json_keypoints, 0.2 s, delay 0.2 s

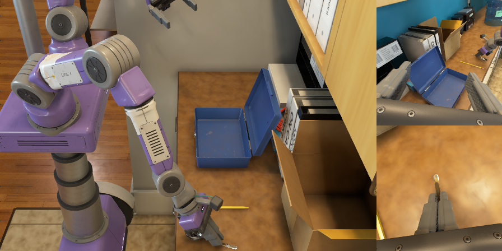R 502 -475 20, 54 -17 -82, -30 -95 0, 6. L 405 87 375, 61 -74 -28, -79 -52 -32, 94. Camera 413 -1118 926, 1 77 -64, 100 -1 1
{"right": {"points": [436.4, -454.0, 118.5, 505.7, -462.5, 20.0, 497.8, -487.3, 20.1]}, "left": {"points": [332.4, 176.5, 408.5, 360.4, 57.6, 356.3, 450.4, 117.4, 392.7]}}

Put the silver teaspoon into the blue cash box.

{"right": {"points": [436.5, -454.7, 123.5, 505.0, -464.9, 25.0, 499.2, -484.0, 25.0]}}
